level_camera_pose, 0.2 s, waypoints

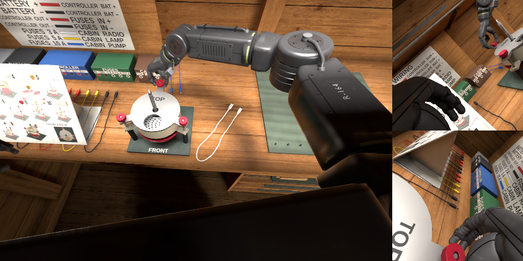R -131 459 466, 1 100 0, -94 1 35, 27, tips 12 20 104, 20 60 106, 5 59 105, -9 33 53, -18 33 48. L -477 412 153, 16 91 39, -33 42 -84, 32, tips 13 -17 105, 20 -62 105, 5 -61 105, -8 -34 56, -18 -33 50. Base. Camera 1443, 0 87 50, 100 0 0
R467615367501600500406501535027t500500500i500500500m500500500r500500500l500500500 L381603288516591539467542416032t500500500i500500500m500500500r500500500l500500500 B500500500

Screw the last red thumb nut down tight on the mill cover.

R467615367500600500412500547023t501503500i500498500m500499500r500501503l500500502 Li500499500
